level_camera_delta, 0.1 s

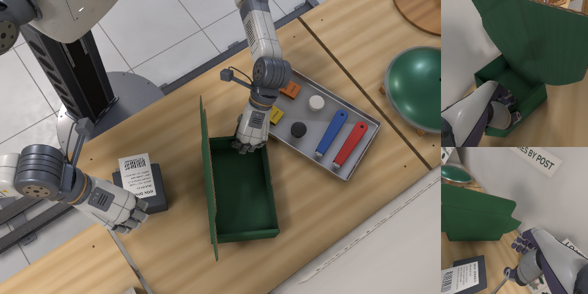R -144 955 232, 8 98 15, 90 0 -44, 44, tips 15 18 124, 21 77 125, 4 76 125, -12 77 122, -28 79 109. L 100 1170 454, -21 98 3, 13 0 99, 4, tips 16 -37 124, 20 -57 126, 4 -54 125, -12 -51 122, -28 -52 109. Base. Camera 1238, 5 94 35, 100 -5 0

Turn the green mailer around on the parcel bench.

R500500500500500500501t500500500i500500500m500499500r500501500l501501500 L520500500500520500496t499477490i500516493m500503498r501502499l500500500 B500500500
